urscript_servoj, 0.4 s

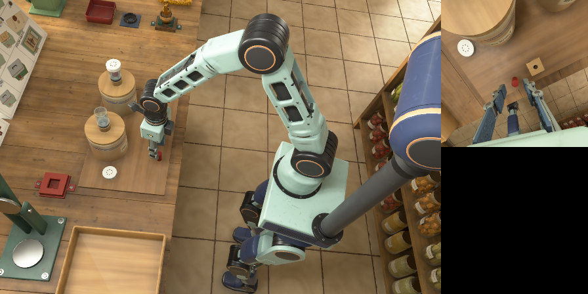R joints 5 31 6 113 -6 36 5, 476 1 85, 0 -1 -100, 0 -100 1, 46. Torso joints 439. Base. Camera 235 551 1147, 4 -51 -86, -95 -28 12
servoj([0.0829, 0.5325, 0.1093, 1.9786, -0.1046, 0.6348, 0.0942])
rq_move(171)
set_torso([0.439])
set_base([0.000, 0.000, 0.0000])

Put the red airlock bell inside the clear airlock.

servoj([0.0814, 0.5517, 0.1057, 1.9827, -0.1081, 0.6134, 0.0951])
